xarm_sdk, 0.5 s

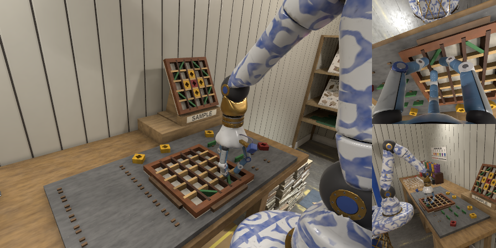R 366 -7 72, -5 -4 -100, 61 79 -6, 26, tips 0 -21 147, 18 10 147, -19 11 147. Base. Camera -33 403 452, 78 -48 -39, -51 -86 4
arm.set_servo_cartesian([366.1, -7.3, 71.8, -176.6, -0.8, 142.6])
arm.set_gripper_position(154)
arm.move_thumb(0.0, -20.5, 146.6)
arm.move_index(18.0, 10.2, 146.8)
arm.move_middle(-18.6, 10.5, 147.0)
base.move(0.0, 0.0, 0.0)

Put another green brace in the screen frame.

arm.set_servo_cartesian([409.0, -69.7, 83.0, -178.0, -0.3, 123.2])
arm.set_gripper_position(145)
arm.move_thumb(0.0, -20.1, 146.7)
arm.move_index(17.7, 10.3, 146.5)
arm.move_middle(-18.0, 9.7, 146.7)
